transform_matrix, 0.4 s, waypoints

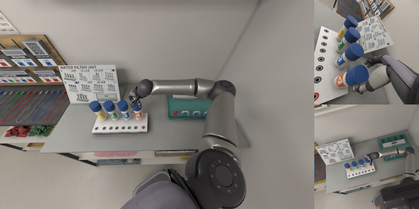R 519 -133 211, 1 1 -100, 97 24 1, 64, tips 13 1 105, 20 78 106, 5 78 106, -8 34 54. Base. Head -31 52. Camera 116 -41 692, 53 -32 -79, -51 -86 0
matrix: -0.244 0.970 0.009 0.519 0.970 0.244 0.011 -0.133 0.009 0.011 -1.000 0.211; gripper: 0.064; thumb: 0.013 0.001 0.105; index: 0.020 0.078 0.106; middle: 0.005 0.078 0.106; ring: -0.008 0.034 0.054
base: 0.000 0.000 0.000
head: -0.538 0.901

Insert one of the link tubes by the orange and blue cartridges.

matrix: -0.204 0.979 0.009 0.498 0.979 0.204 0.011 -0.175 0.009 0.011 -1.000 0.231; gripper: 0.032; thumb: 0.013 0.017 0.105; index: 0.020 0.059 0.106; middle: 0.005 0.060 0.106; ring: -0.008 0.034 0.055
